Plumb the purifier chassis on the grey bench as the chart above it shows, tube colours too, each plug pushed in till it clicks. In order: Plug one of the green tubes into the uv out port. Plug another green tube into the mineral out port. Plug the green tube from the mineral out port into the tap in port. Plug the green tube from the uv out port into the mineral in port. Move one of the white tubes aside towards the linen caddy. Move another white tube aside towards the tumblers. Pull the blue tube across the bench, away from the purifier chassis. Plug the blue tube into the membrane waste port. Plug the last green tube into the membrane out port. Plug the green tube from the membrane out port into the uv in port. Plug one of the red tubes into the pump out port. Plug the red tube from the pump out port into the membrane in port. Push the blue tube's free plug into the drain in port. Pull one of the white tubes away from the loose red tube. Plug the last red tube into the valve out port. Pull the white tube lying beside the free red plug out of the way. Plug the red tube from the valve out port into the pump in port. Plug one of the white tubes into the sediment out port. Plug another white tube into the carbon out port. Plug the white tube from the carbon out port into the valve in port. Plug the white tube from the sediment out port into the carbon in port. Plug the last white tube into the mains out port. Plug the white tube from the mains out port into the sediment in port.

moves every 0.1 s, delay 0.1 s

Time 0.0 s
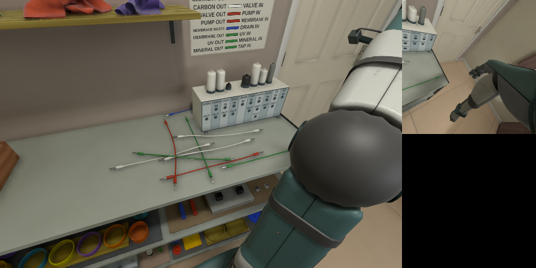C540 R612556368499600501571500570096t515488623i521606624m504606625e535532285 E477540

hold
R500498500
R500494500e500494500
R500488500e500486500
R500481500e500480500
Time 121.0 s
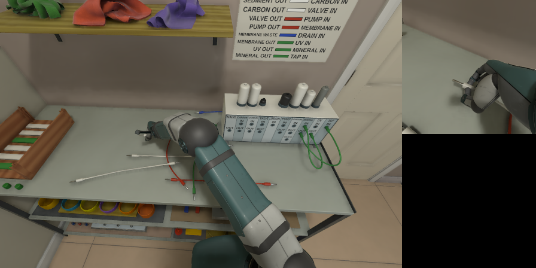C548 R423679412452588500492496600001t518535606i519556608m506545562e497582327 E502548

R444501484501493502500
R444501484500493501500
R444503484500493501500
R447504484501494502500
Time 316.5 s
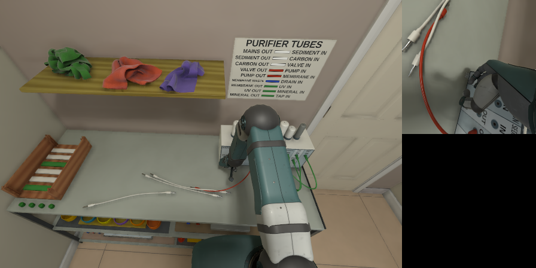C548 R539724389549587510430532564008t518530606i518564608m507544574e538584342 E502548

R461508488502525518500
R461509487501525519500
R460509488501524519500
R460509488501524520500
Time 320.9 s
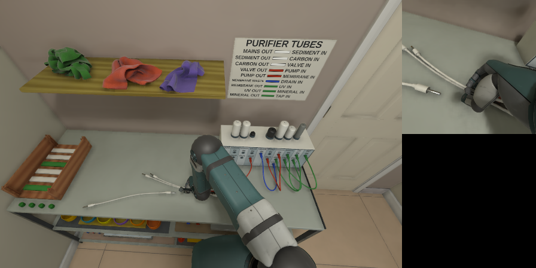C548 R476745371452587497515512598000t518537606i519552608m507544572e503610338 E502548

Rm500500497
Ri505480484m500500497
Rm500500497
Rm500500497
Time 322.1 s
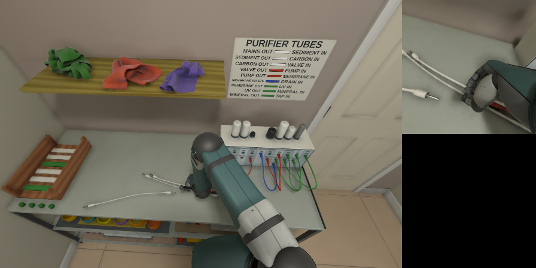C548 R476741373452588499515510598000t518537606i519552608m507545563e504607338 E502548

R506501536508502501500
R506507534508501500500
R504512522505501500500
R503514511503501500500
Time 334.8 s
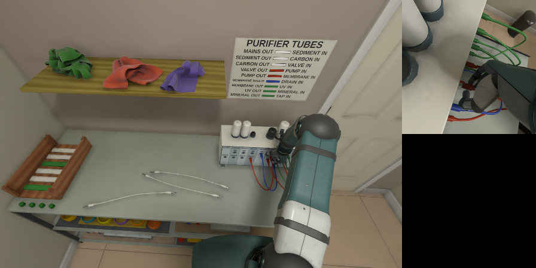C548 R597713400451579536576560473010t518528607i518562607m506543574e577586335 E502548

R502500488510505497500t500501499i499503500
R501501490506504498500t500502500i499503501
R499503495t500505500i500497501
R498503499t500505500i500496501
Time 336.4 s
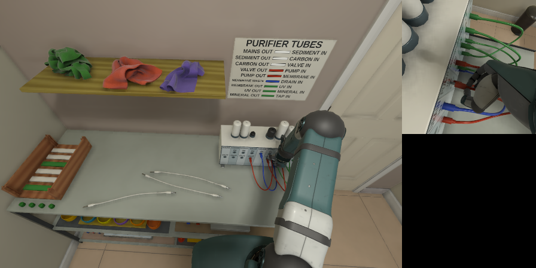C548 R596714397457576549577559476000t516534607i519552607m506543571e576582334 E502548

Rt504522486i504481487m500500497
Rt505523485i505480486m500500497
Ri505479485m500500497
R499500503t505524483m500500497
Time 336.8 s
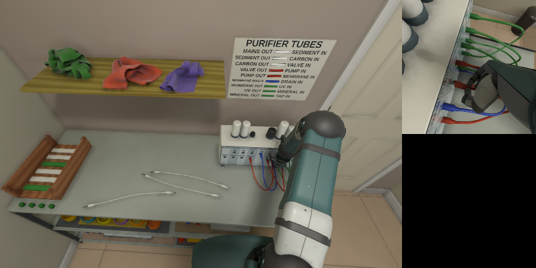C548 R596714397457576549577559477000t516535607i519552607m507543567e576582334 E502548

R500499506
R500499508
R500499511i505479484m500501498
R501499512
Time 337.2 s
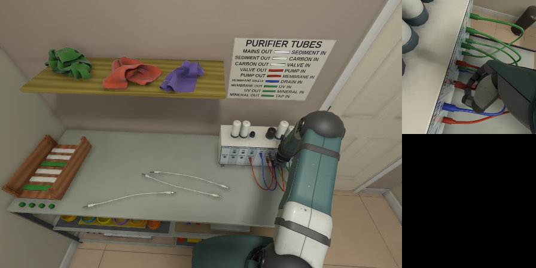C548 R596714397456576549577560476000t516535607i519552607m507543564e576583335 E502548

R501498514
R500499515
R500498515
R500498514
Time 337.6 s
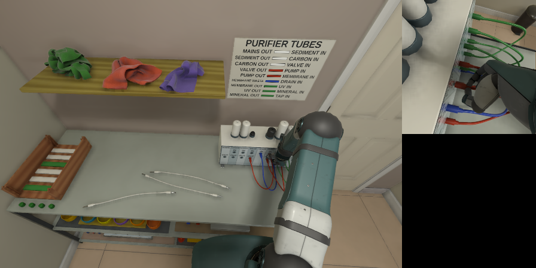C548 R596714400456575549576560476000t516536606i519552607m507544563e575584335 E502548

R500498514
R500498513501499499500
hold
hold
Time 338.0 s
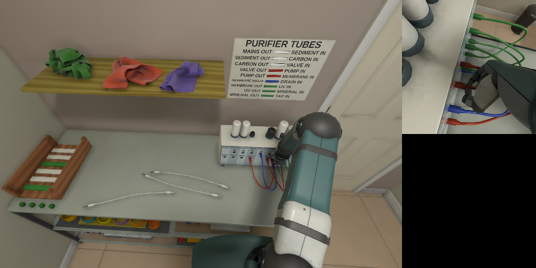C548 R596714401456575549576560475000t516536606i519552607m507544563e575584336 E502548

R500498507t504520487i504481486m500501501
R499498502501499499500t503511494i502493494m500500504
R499498501t502498499i499508499m500499509
R499497500t502493500i499513501m500499506
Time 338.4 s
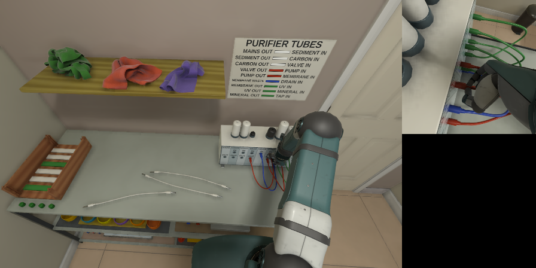C548 R596714400457575550576560475000t516536606i519553607m507544565e575584335 E502548

R503490496500500500500t502491501i498513501
R505482490500500500500i498511501m500500503
R496477483502493497500t500498500i498509500m499500505
R483477479504485493500i499507501
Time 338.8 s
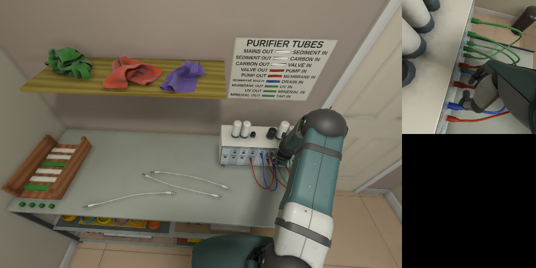C548 R596709397457575550577559476011t518528607i518565607m507543571e575580333 E502548

R469486478506478490500i500503501m500500502
R459497480506474489500i500497500
R455503481506473488500i501496500
R456505481507473487500
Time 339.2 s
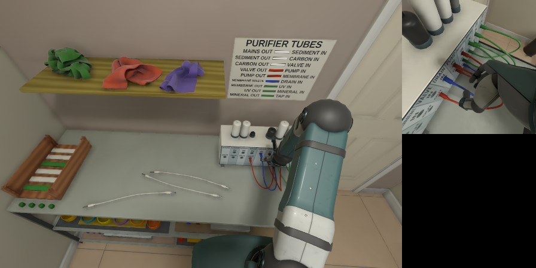C548 R583705388453578541587548508012t517529606i517568608m506543574e571570330 E502548

R456507481507473487500i500498500
R456512481507473487500
R457520483507474487500
R459527483507475487500
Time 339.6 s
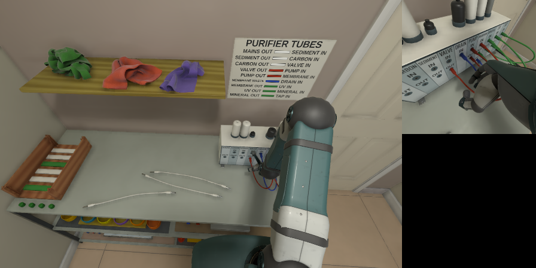C548 R566709380455584531584528546010t517529606i517566608m506543574e563571333 E502548

R461532484507476487500
R462535484507477488500
R462536485507478488500
R463536485507478488500
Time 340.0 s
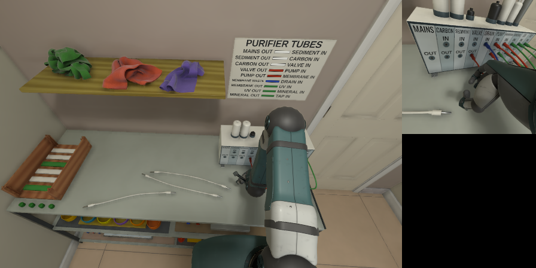C548 R550723373462589525566507574010t517529606i517565608m506543574e556585341 E502548

R467533486507480489500
R472528488507483490500
R478521491505487493500
R484514494503491495500
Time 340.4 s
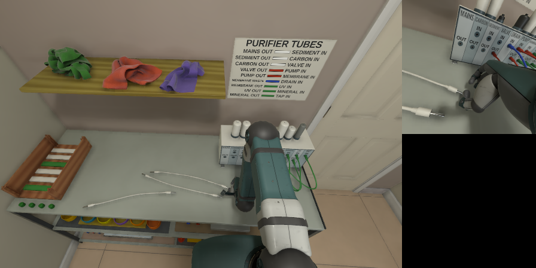C548 R538736367470592524544490589010t517529606i517565608m506543574e546604347 E502548

R491508497502495497500
R496503499
R499501499
R500500499500500500500
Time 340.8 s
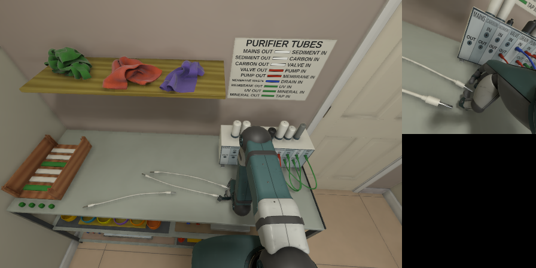C548 R535739366472593525537487592010t517529606i517565608m506543574e542610347 E502548

hold
hold
R496504509497500501500
R492508516494500502500
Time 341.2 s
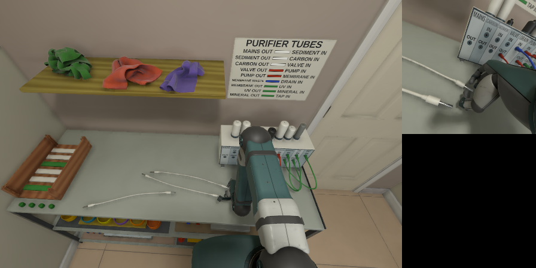C548 R535739366472593524537487592010t517529606i517565608m506543574e542610347 E502548

R491511518492500502500
R493513515493500502500
R496513509
R499510504498500501500t500504500i500495500
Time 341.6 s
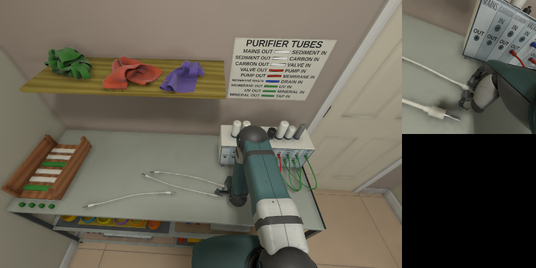C548 R531744373469594516537497593010t517529606i517565608m506543574e540609347 E502548

R500506501
R500502500500500500500
Rt500500499i500498499
Rt501504498i501495497m500500498
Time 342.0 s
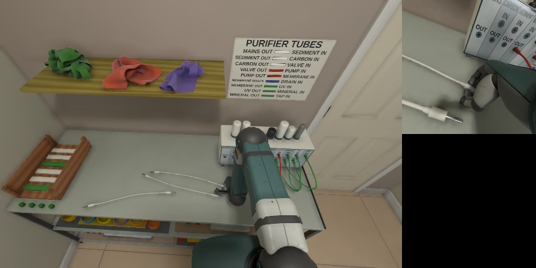C548 R531746373469594515538498593005t517532606i518561608m506543574e540611348 E502548

Rt501508496i502491495m500500497
R501500501500499499500t501509497m500500497
R504499507498492492500t500504499i500496499m500500497
R507499512495483484500t500502500i500498500m500500497
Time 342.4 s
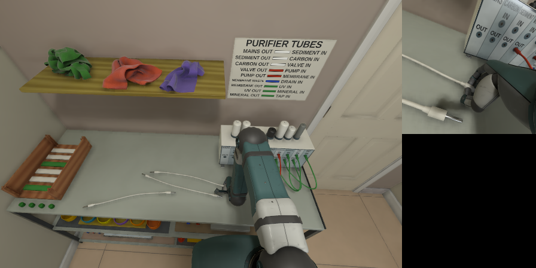C548 R531747373470594514536498593001t518535605i519558606m507543571e540611347 E502548

R509499515495477480500t500501500i500499500m500500497
R509499515496475479500t500499500m500500497
R509499515498474479500i500499500
R510499515501474479500i500500501m500501499
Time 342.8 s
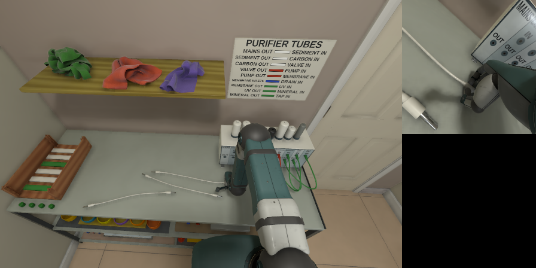C548 R536746379496600502503498600002t518534606i518559607m507543567e541607347 E502548

R510500514503475479500m500500501
R509500513504475480500m500500503
R509500514506477480500t500499500i500500499
R509500514508478480500
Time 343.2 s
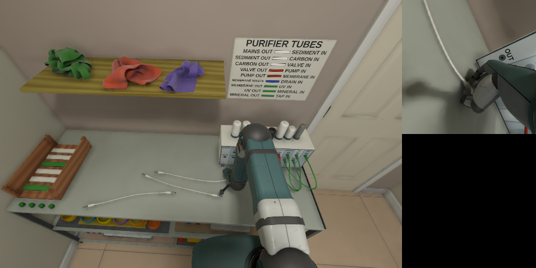C548 R541746385524596510467498594003t518533605i518559608m507543568e541607347 E502548

R509500513510481481500t500500501i500499500m500500499
R509500512510484483500t500499500i500501501m500500498
R506500508507490489500t500499500i500502501
Rt500504499i501497499m500500506
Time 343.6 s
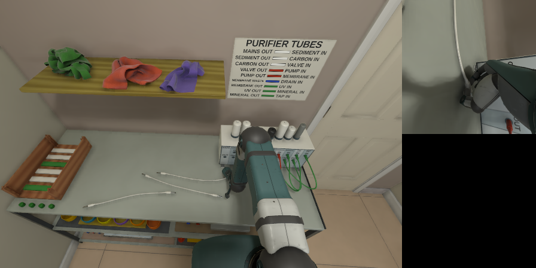C548 R545746391542585531443499582004t518532606i518560608m507543568e542611348 E502548

R500502500t501511496i502490495m500500504
R500503499t501512495i502488494m500501499
Rt501511495m500500497
Rt502513494i502488494m500500497
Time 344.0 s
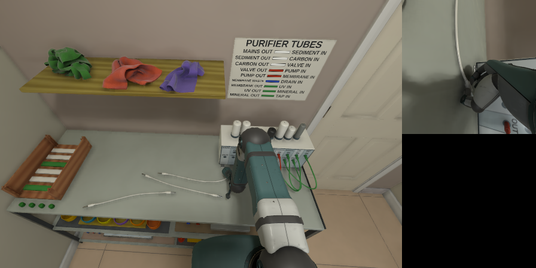C548 R545746392543584533442498581002t518534606i519558607m507544570e542612348 E502548

Rt502515492i502486492m500500497
Rt502517490i502484491
Rt502519488i501483489m500500497
Rt503521487i501481488m500500497
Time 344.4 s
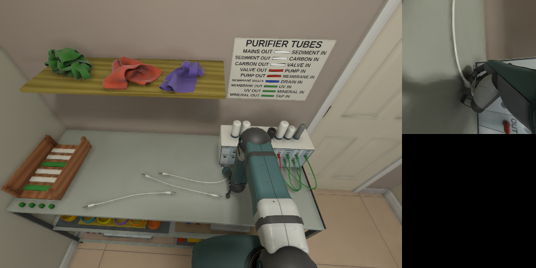C548 R545745392543584533442498581001t517535606i521558607m507544566e542612348 E502548

hold
Rt504521486m500501498
R501501500
R502492500
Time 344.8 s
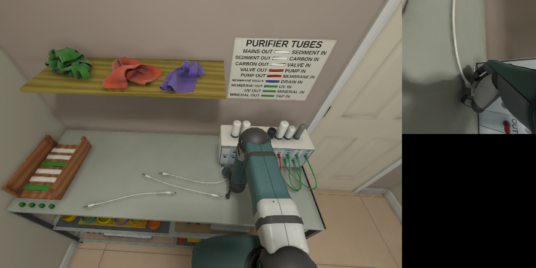C548 R545746392543584533442498581001t517535606i519558607m507544563e542612348 E502548

R503479501499499499500
R509469501494495493500
R516465500488490487500
R519470500484484483500
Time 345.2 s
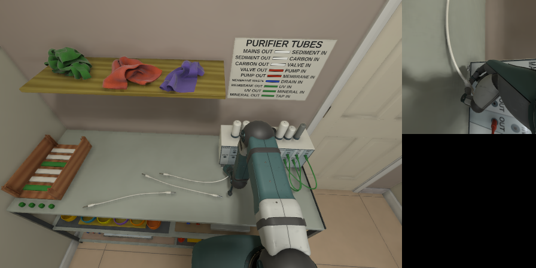C548 R548736392547583530438507578000t518536605i519558607m507545563e543603347 E502548

R518478500481480482500
R515485500479477483500
R513488500479476485500
R512490500479474487500
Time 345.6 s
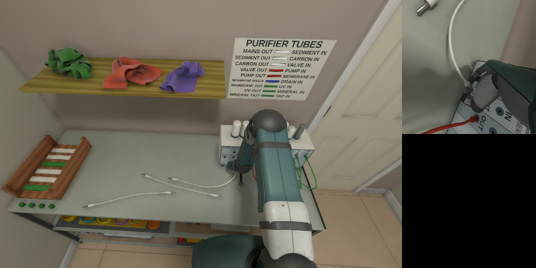C548 R555728391559577525425542551000t518536605i519558607m507545563e546589344 E502548

R512492500480473489500
R511495502482475491500
R509498505484478494500
R506502511489486497500
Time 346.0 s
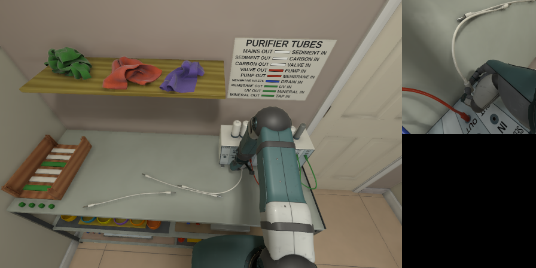C548 R559725392561574527422562507000t518536605i519558607m507545563e547586343 E502548

R503504516495493499500
R502503512
R501501506
R500500502
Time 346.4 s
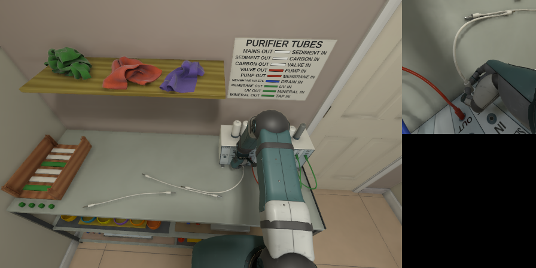C548 R561726397560575528423563495000t518536605i519558607m507545563e548590344 E502548

hold
hold
hold
R501499502
R502499505
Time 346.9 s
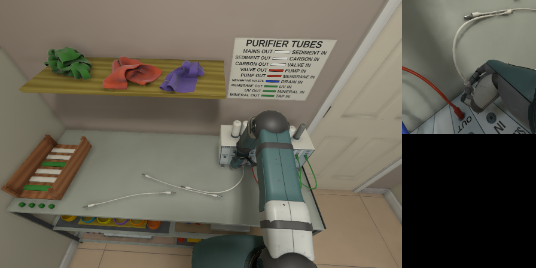C548 R560726397560575528423563495000t518536605i519558607m507545563e548591344 E502548

R501499505
R500499504
R500499504
R501500505
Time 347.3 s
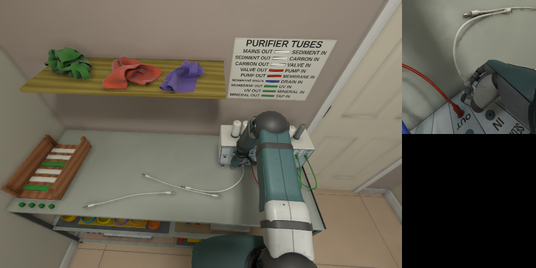C548 R561725399560575528423563495000t518536605i519558607m507545563e548591344 E502548

R501501505
R500501505
hold
hold
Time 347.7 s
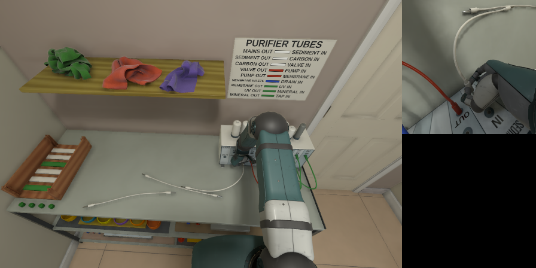C548 R561726401560575527423563495000t518536605i519558607m507545563e548593345 E502548

hold
hold
hold
hold
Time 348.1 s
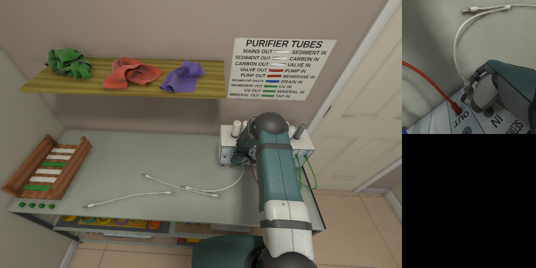C548 R561726401560575528423563495000t518536605i519558607m507545563e548593345 E502548

hold
hold
R500500503503501500500
R500501507506501500500
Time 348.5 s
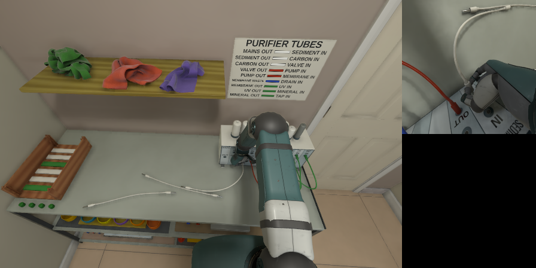C548 R561726401560575528423563496000t518536605i519558607m507545563e548593345 E502548

R500501509
R500500509502501500500t502515492i503485491
Rt500505497i501494497
R500499502t500499500i500501500
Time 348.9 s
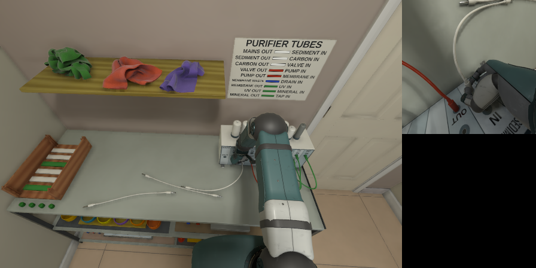C548 R561726405560574531423563500000t518536605i518558608m507545563e548594345 E502548

Rt500497500i500503500
Rt500495500i500505500
R500500500t499493502i499506500m500499505
R498500499t499495501i499505500m500498507
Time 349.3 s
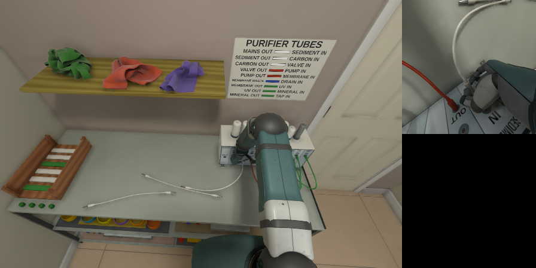C548 R561726405560574531423563500006t518532605i518562608m507545563e548594345 E502548

R498499494504498499500t499498501i499502500m500498508
R499499490507497499500m500500506
R499500487509496498500i500499500
R499500489508496498500m499501503
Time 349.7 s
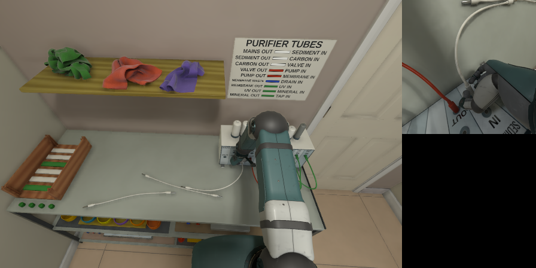C548 R560726402560571537423564502011t517528607i517566608m507543572e548591344 E502548

R501501493505498499500t500503499i500497499m500500501
R502502497t500501500i500499500m500500501
Rt501503499i501497499m500500499
Rt501506498i501494498m500500497
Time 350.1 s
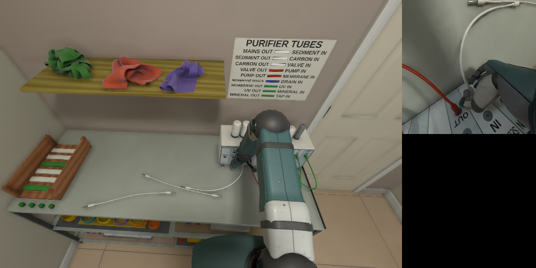C548 R561726400560567543424565504008t517530606i518564608m507543574e548590344 E502548

Rt500501499i500498499m500501500
Rt501508497i501492497m500500499
Rt500501502i500497502m500500502
Rt500502502i500497502m500500502
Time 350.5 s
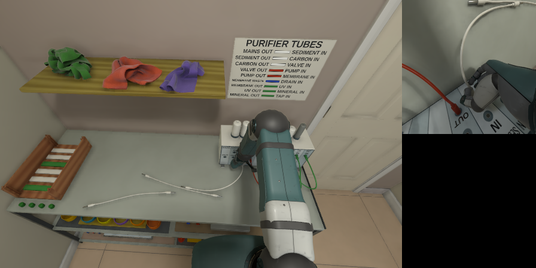C548 R561726400560567543424565504000t518535604i519558606m506544572e548590344 E502548

Rt500498502i500502502
Rt500506496i501493496m500500499
Rt502516490i504484490m500500497
Rt503521486i505480486
